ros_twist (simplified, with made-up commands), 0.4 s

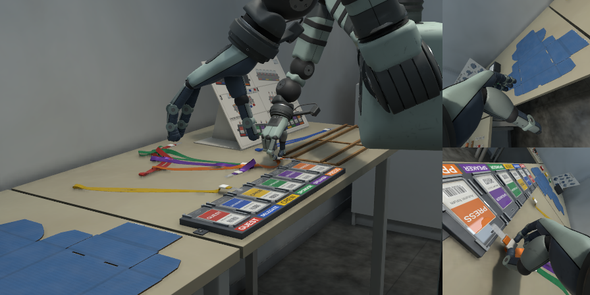R 331 -326 24, -2 1 -100, 38 92 0, 8, tips 15 24 91, 15 51 92, 6 38 53, -9 36 47. L 328 456 271, 0 0 -100, -100 0 0, 81, tips 13 10 103, 18 -89 104, 3 -90 105, -11 -90 102. Base. Camera 173 1155 427, 20 -95 -24, -98 -20 -2

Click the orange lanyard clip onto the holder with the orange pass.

right_twist: {linear: {x: 0.009, y: 0.006, z: -0.001}, angular: {x: 0.00, y: 0.00, z: 0.00}}
right_gripper: {position: 0.000}
right_thumb: {thumb_x: 0.000, thumb_y: 0.000, thumb_z: 0.000}
right_index: {index_x: 0.000, index_y: 0.000, index_z: 0.000}
right_middle: {middle_x: 0.000, middle_y: 0.000, middle_z: 0.000}
right_ring: {ring_x: 0.000, ring_y: 0.000, ring_z: 0.000}
left_twist: {linear: {x: -0.001, y: 0.000, z: 0.000}, angular: {x: 0.00, y: 0.00, z: 0.00}}
left_gripper: {position: 0.081}
left_thumb: {thumb_x: 0.000, thumb_y: 0.000, thumb_z: 0.000}
left_index: {index_x: 0.000, index_y: 0.000, index_z: 0.000}
left_middle: {middle_x: 0.000, middle_y: 0.000, middle_z: 0.000}
left_ring: {ring_x: 0.000, ring_y: 0.000, ring_z: 0.000}
cmd_vel: {linear: {x: 0.000, y: 0.000}, angular: {z: 0.000}}
